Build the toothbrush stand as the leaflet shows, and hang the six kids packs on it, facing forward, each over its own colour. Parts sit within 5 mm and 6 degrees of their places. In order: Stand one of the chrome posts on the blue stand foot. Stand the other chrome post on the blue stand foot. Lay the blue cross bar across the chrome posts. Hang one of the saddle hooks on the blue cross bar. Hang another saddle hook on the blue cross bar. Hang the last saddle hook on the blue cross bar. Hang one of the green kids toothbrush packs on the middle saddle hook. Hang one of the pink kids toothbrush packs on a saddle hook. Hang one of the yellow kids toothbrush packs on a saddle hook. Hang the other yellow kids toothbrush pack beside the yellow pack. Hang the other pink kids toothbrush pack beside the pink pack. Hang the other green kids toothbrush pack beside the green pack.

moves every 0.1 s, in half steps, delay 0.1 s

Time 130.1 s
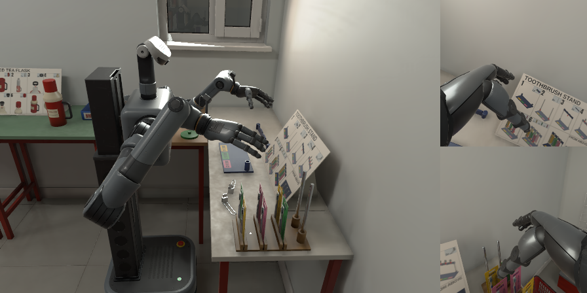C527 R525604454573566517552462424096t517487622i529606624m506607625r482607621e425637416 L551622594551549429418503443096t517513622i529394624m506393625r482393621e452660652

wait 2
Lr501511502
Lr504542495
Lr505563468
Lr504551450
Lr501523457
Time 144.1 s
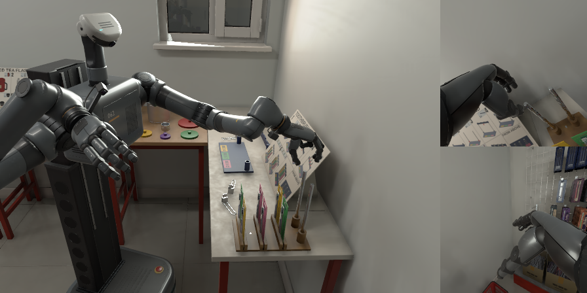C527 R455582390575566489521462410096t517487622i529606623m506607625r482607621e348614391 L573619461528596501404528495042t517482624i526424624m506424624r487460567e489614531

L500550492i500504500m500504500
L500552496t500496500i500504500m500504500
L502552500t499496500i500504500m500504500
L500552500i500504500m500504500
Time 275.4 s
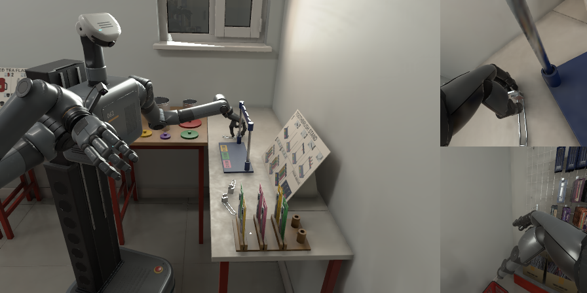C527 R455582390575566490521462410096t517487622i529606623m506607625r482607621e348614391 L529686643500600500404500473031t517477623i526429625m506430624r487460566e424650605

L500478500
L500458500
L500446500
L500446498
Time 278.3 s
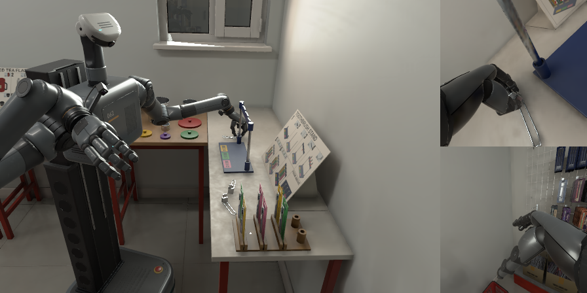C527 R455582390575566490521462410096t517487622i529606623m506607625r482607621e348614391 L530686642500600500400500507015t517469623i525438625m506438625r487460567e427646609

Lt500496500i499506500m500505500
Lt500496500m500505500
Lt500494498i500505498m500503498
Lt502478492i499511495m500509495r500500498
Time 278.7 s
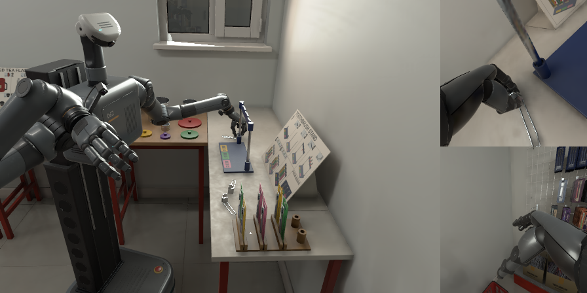C527 R455582390575566490521462410096t517487622i529606623m506607625r482607621e348614391 L530686642500600500400500507010t517468624i524442626m506442625r487460567e427646609

Lt505465484i499518492m500515492r500500497
Lt506462481i498520491m500517491r500500497
Li498521491m500518490r500500497
Lr500500497
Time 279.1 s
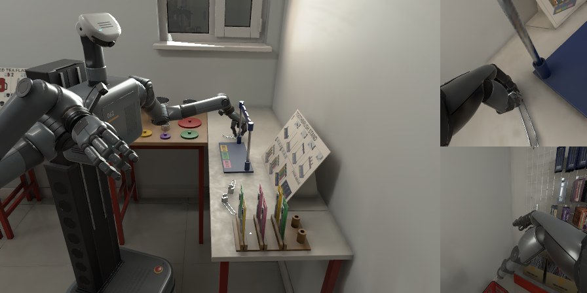C527 R455582390575566490521462410096t517487622i529606623m506607625r482607621e348614391 L530686642500600500400500507006t516465623i524443625m506442624r487460564e427646609

Lr500500497
Lr500500497
hold
L500484500i498521490r500499497
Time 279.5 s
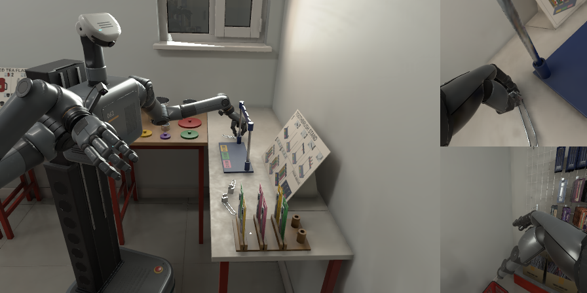C527 R455582390575566490521462410096t517487622i529606623m506607625r482607621e348614391 L530686642500600500400500507006t516465623i524443625m506442624r487460560e427646609

L500454500
L500424500
L500402500r500499499
L500392498
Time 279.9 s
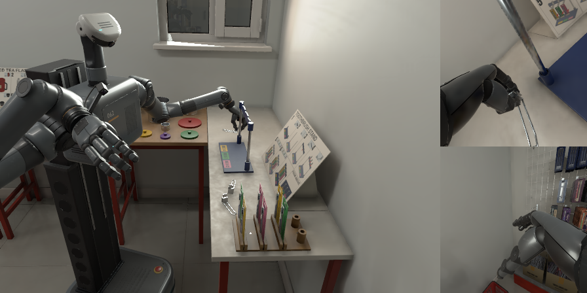C527 R455582390575566490521462410096t517487622i529606623m506607625r482607621e348614391 L530674643500600500400500507006t516465623i524443625m506442624r487459557e427644611

L500390498
L498392496498498502500
L494390492
L487396481498496500500
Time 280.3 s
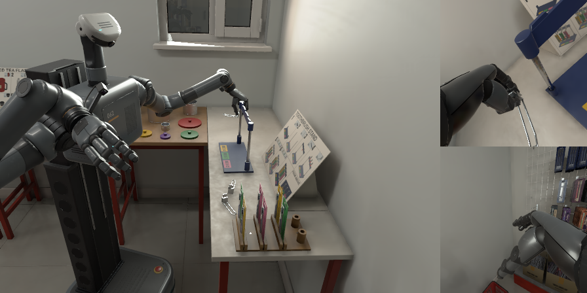C527 R455582390575566490521462410096t517487622i529606623m506607625r482607621e348614391 L530650642500600500400500506006t516465623i524443625m506442624r487458557e430637616

L479398467498492500500
L474404457498490500500
L472408451496488500500
L476416443494488500500
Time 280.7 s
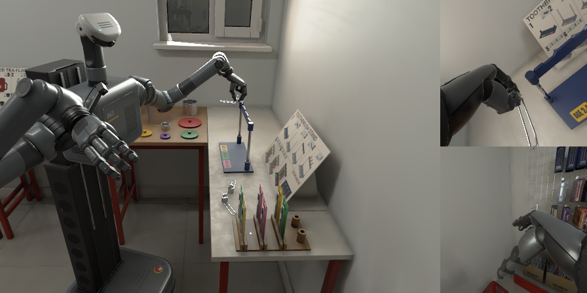C527 R455582390575566490521462410096t517487622i529606623m506607625r482607621e348614391 L525628634500600498400500500006t516465623i524443625m506442624r487458557e431632619

L484422435496488498500
L501440428496488498500
L521466421496490500500
L535494425498492500500
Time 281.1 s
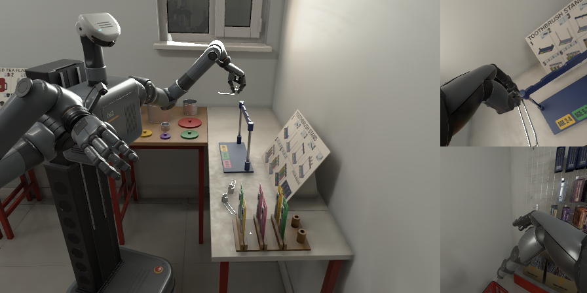C527 R455582390575566490521462410096t517487622i529606623m506607625r482607621e348614391 L523613620502600495400502491006t516465623i524443625m506442624r487458557e434629620

L542522440
L538536459e506500498
L525538481498500500500
L512528494
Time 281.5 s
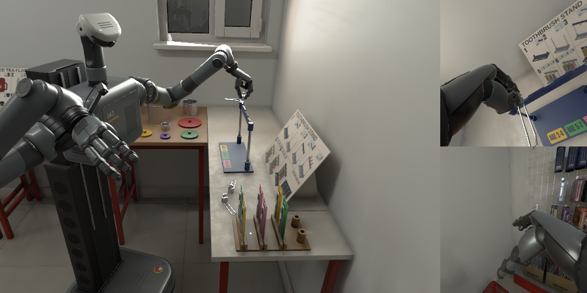C527 R455582390575566490521462410096t517487622i529606623m506607625r482607621e348614391 L531618607502600495401501489006t516465623i524443625m506442624r487458557e438627619

hold
L500502500
hold
hold
L500502502
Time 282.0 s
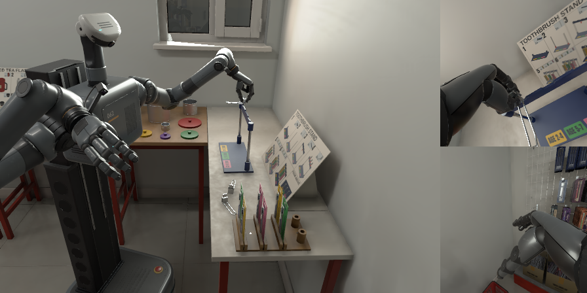C527 R455582390575566490521462410096t517487622i529606623m506607625r482607621e348614391 L532621607502600494401501488006t516465623i524443625m506442624r487458557e437628619

L500506502502498498500
L498508502502498496500
L498510500
L500510500
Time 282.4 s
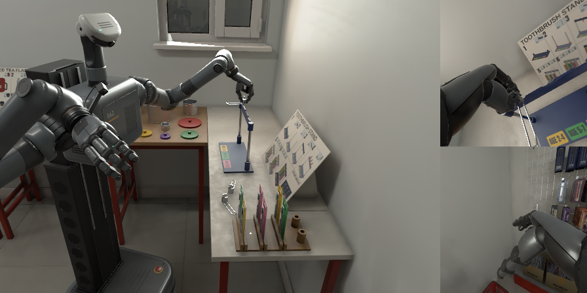C527 R455582390575566490521462410096t517487622i529606623m506607625r482607621e348614391 L532622608504600495401503488006t516465623i524443625m506442624r487458557e436630619

L500510500t507464481r500499499
L500512500
L500512500
L500510500
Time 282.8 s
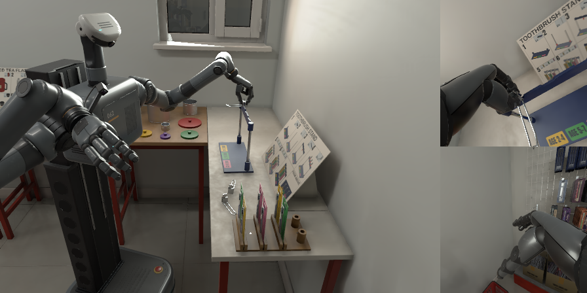C527 R455582390575566490521462410096t517487622i529606623m506607625r482607621e348614391 L532625608504600495401503488006t517465623i524443625m506442624r486457556e435631618

L500510500
L500510500
L500510500
L498510500
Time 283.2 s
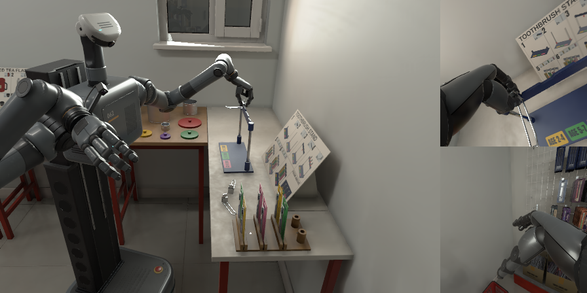C527 R455582390575566490521462410096t517487622i529606623m506607625r482607621e348614391 L532627608504600495401503488006t517465623i524443625m506442624r486457556e434632618

L498510500
L500510500
L500510500
L500510500
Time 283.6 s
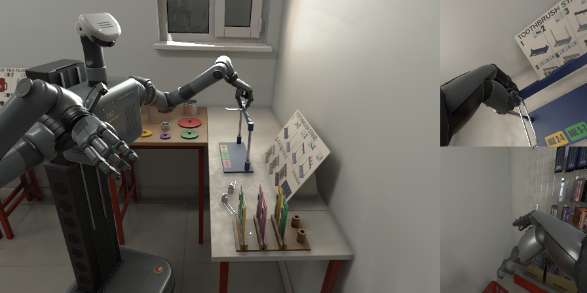C527 R455582390575566490521462410096t517487622i529606623m506607625r482607621e348614391 L532629608504600495401503488006t517465623i524443625m506442624r486457556e433633618

L500510500
L500508500
hold
L500508500
